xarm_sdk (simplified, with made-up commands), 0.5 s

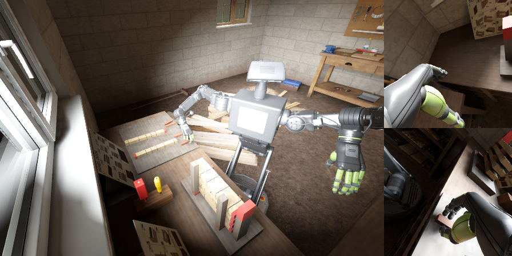R 162 -414 31, 1 2 -100, 42 91 2, 22, tips 15 28 124, 24 66 126, 6 65 125, -10 40 66, -21 39 60. L 384 382 362, 0 0 -100, -97 -26 0, 96, tips 15 12 123, 21 -106 124, 4 -106 125, -13 -107 122, -28 -104 102. Base. Camera 996 199 896, -66 -46 -59, -55 83 -3
right.set_servo_cartesian([162.0, -413.9, 31.0, 178.8, -0.2, 155.2])
right.set_gripper_position(198)
right.move_thumb(15.3, 28.5, 124.3)
right.move_index(23.6, 66.1, 125.6)
right.move_middle(6.2, 65.5, 125.0)
right.move_ring(-9.6, 40.4, 66.2)
right.move_little(-20.9, 39.2, 59.7)
left.set_servo_cartesian([384.1, 381.7, 361.7, 179.9, 0.1, -75.1])
left.set_gripper_position(850)
left.move_thumb(15.0, 12.0, 123.1)
left.move_index(21.1, -105.6, 124.2)
left.move_middle(4.0, -106.2, 125.3)
left.move_ring(-12.6, -106.9, 121.5)
left.move_little(-28.1, -104.4, 102.2)
base.move(0.0, 0.0, 0.0)

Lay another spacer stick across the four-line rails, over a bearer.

right.set_servo_cartesian([162.5, -413.9, 30.2, 178.9, -0.2, 155.2])
right.set_gripper_position(100)
right.move_thumb(15.3, 33.5, 124.3)
right.move_index(23.6, 59.2, 125.7)
right.move_middle(6.2, 59.9, 125.1)
right.move_ring(-9.6, 40.4, 66.3)
right.move_little(-20.5, 39.2, 58.9)
left.set_servo_cartesian([384.0, 381.6, 361.7, 179.9, 0.1, -75.1])
base.move(0.1, 0.2, 0.0)
